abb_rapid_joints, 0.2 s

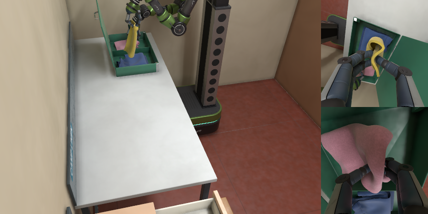R joints -21 -6 107 -18 -60 -154, 494 -100 875, 9 0 -100, -100 3 -9, 7, tips 0 -11 141, 12 14 145, -12 13 145. L joints -4 18 127 -12 -106 -169, 528 207 1129, 0 -1 -100, 97 24 0, 1, tips 0 9 141, 12 -10 145, -12 -9 143. Torso joints 698. Base. Camera 773 1980 1953, -18 -74 -65, -97 23 1
T_ROB_R: MoveAbsJ [-20.7,-5.6,106.8,-18.0,-59.5,-154.1], vmax, fine, tool0;
T_ROB_R: g_MoveTo 6.9;
T_ROB_R: Set_thumb [0.0,-10.7,141.1];
T_ROB_R: Set_index [11.5,13.6,145.0];
T_ROB_R: Set_middle [-11.5,13.0,144.8];
T_ROB_L: MoveAbsJ [-4.5,17.9,127.2,-11.8,-106.2,-169.1], vmax, fine, tool0;
T_ROB_L: g_MoveTo 1.0;
T_ROB_L: Set_thumb [0.0,8.5,141.2];
T_ROB_L: Set_index [11.5,-10.3,144.5];
T_ROB_L: Set_middle [-11.5,-8.8,143.5];
Set_torso [697.6];
Set_base [0.0,0.0,0.0];

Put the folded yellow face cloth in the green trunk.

T_ROB_R: MoveAbsJ [-21.6,-7.8,105.9,-19.5,-56.0,-152.3], vmax, fine, tool0;
T_ROB_R: g_MoveTo 0.0;
T_ROB_R: Set_thumb [0.0,11.5,128.5];
T_ROB_R: Set_index [11.5,-7.4,135.6];
T_ROB_R: Set_middle [-11.5,-7.2,135.3];
T_ROB_L: MoveAbsJ [-4.5,17.9,127.2,-11.7,-106.2,-169.1], vmax, fine, tool0;
T_ROB_L: g_MoveTo 0.0;
T_ROB_L: Set_thumb [0.0,-12.9,128.4];
T_ROB_L: Set_index [11.5,9.4,135.2];
T_ROB_L: Set_middle [-11.5,8.7,134.8];
Set_base [0.1,0.0,0.0];
